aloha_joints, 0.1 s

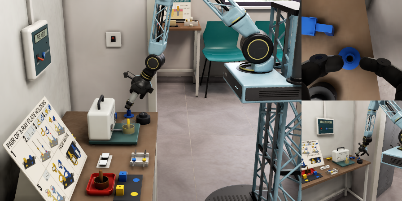R joints 10 38 -3 133 7 -21 86, 638 -152 60, 47 -18 -86, -28 -96 5, 25, tips 0 -25 157, 30 123 158, 0 23 160, -30 125 157. Torso joints 543. Base. Camera 619 1759 787, -4 -94 -35, -100 5 -1
[0.168, 0.672, -0.060, 2.314, 0.129, -0.371, 1.504, 0.16, 0.000, -0.025, 0.157, 0.030, 0.123, 0.158, 0.000, 0.023, 0.160, -0.030, 0.125, 0.157, 0.543, 0.000, 0.000, 0.000]

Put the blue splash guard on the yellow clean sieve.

[0.169, 0.682, -0.059, 2.312, 0.129, -0.378, 1.504, 0.16, 0.000, -0.025, 0.157, 0.030, 0.125, 0.157, 0.000, 0.022, 0.160, -0.030, 0.124, 0.157, 0.543, 0.000, 0.000, 0.000]
